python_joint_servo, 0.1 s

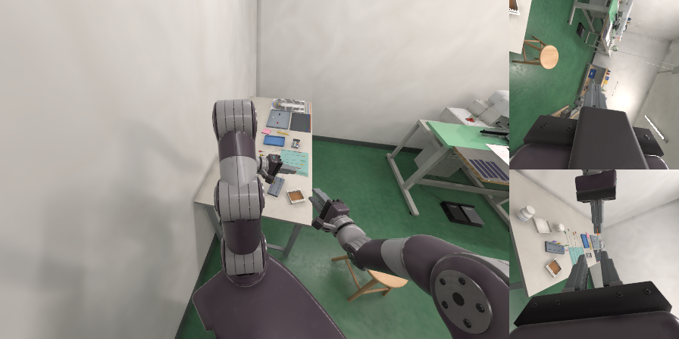R joints -38 9 38 113 -32 -58 115, 375 191 454, 39 89 -24, 31 12 94, 26. L joints 56 22 15 124 -93 -70 112, 413 333 443, 81 -48 -34, 30 -15 94, 0. Torso joints 887. Camera -9 64 963, 43 52 -74, 77 -63 0
right.servo_j([-0.672, 0.153, 0.666, 1.968, -0.560, -1.018, 2.004])
right.gripper.move(0.026)
left.servo_j([0.969, 0.384, 0.263, 2.163, -1.628, -1.227, 1.952])
left.gripper.move(0.000)
torso.move(0.887)

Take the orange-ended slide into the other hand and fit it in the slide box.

right.servo_j([-0.644, 0.189, 0.664, 1.942, -0.643, -1.117, 2.127])
left.servo_j([0.977, 0.418, 0.210, 2.108, -1.794, -1.321, 2.147])
